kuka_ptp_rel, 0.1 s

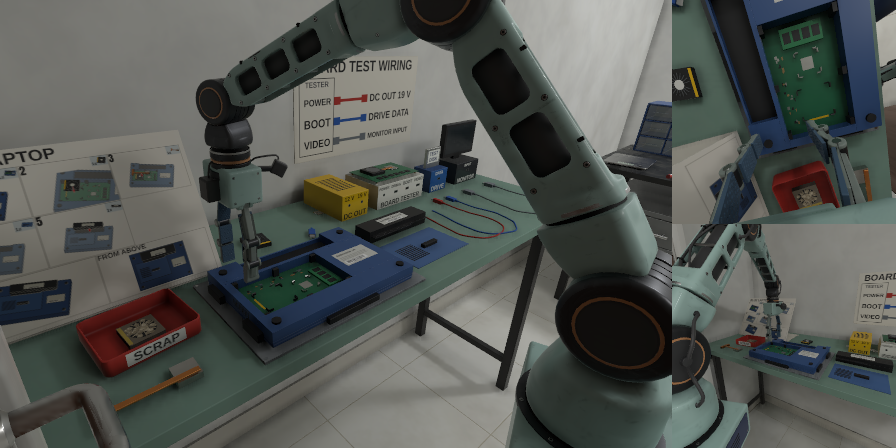R joints 13 34 13 84 -9 62 -68, 585 -38 68, 1 0 -100, -94 35 -1, 76. Torso joints 231. Base. Camera 122 442 440, 44 -80 -42, -87 -49 3

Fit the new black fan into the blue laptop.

PTP_REL {A1 1.26, A2 2.10, A3 -0.52, A4 -3.65, A5 -0.04, A6 1.62, A7 -1.42}
